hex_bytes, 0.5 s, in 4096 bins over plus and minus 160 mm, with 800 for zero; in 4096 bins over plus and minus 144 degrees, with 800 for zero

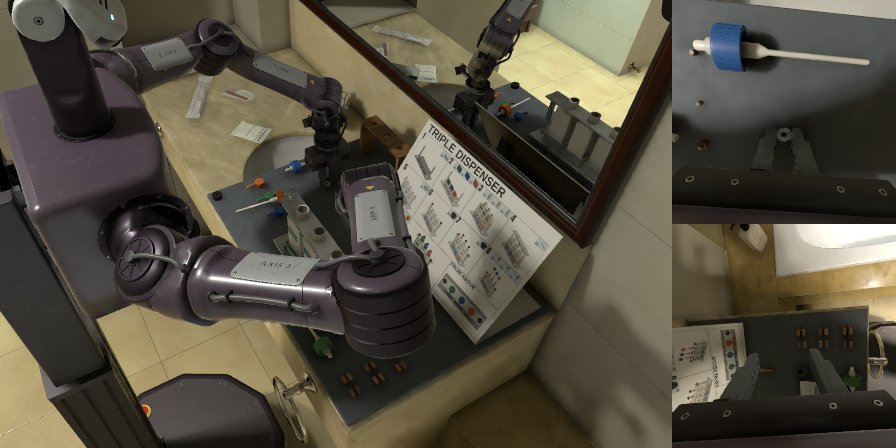R 131 851 588, 30 95 -5, -83 24 -51, 58. L -12 1056 1135, 0 100 0, 86 0 50, 17. Base. Camera 1080, 1 73 68, 100 -1 0

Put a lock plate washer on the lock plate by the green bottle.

7FC8007FE80080080078167E60C4C4800800800FFF800800800
